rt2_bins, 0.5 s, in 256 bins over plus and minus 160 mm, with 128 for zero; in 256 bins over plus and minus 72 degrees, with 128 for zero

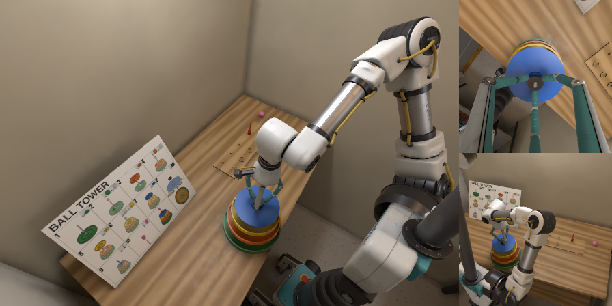R 377 107 192, 0 0 -100, 49 -87 0, 33, tips 0 -22 199, 18 11 200, -23 11 200. Base. Camera 191 453 862, 45 -47 -76, -68 -73 5

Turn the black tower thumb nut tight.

0 127 127 127 128 128 189 187 128 121 128 135 131 128 125 131 128 128 128 128
